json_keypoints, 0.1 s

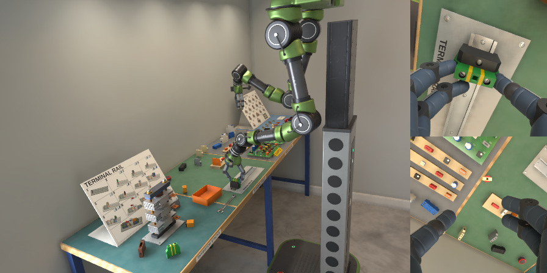R 516 -221 347, 0 0 -100, -64 77 1, 52, tips 0 -35 146, 12 34 147, -12 34 147. L 367 201 51, -1 0 -100, 97 22 -1, 30, tips 0 22 144, 12 -32 147, -12 -17 145. Base. Camera -315 1509 779, 52 -80 -31, -85 -51 -10
{"right": {"points": [516.4, -220.9, 467.4, 538.8, -248.1, 347.2, 492.7, -192.9, 347.6], "thumb": [0.0, -35.1, 145.7], "index": [11.5, 33.9, 146.8], "middle": [-11.5, 33.9, 146.8]}, "left": {"points": [368.7, 201.2, 170.6, 391.6, 206.8, 50.3, 342.8, 195.5, 50.9], "thumb": [0.0, 22.5, 143.7], "index": [11.5, -32.0, 146.5], "middle": [-11.5, -17.4, 145.0]}, "base": [0.0, 0.0, 0.000]}

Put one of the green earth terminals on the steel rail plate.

{"right": {"points": [516.8, -220.8, 467.6, 539.2, -248.1, 347.4, 493.0, -192.7, 347.8], "thumb": [0.0, -35.4, 145.7], "index": [11.5, 34.1, 147.2], "middle": [-11.5, 34.1, 147.2]}, "left": {"points": [365.4, 201.7, 159.7, 381.3, 205.3, 39.4, 346.0, 197.2, 40.0], "thumb": [0.0, 20.2, 143.7], "index": [11.5, -18.8, 145.2], "middle": [-11.5, -20.1, 145.2]}, "base": [0.1, 0.0, 0.000]}
